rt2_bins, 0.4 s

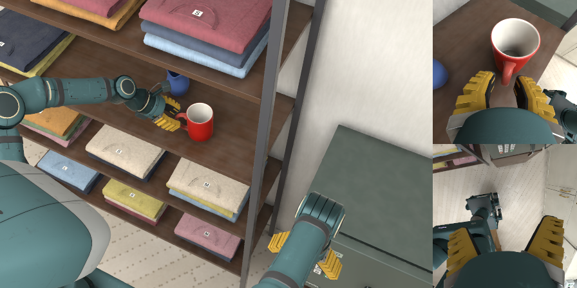R 330 -340 252, 0 0 -100, 0 -100 0, 87. L 656 165 70, 38 -60 -70, -87 -49 -6, 35. Camera -95 -355 1208, 52 26 -82, 45 -89 0

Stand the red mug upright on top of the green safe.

0 128 128 128 128 128 128 1 129 124 124 125 140 110 158
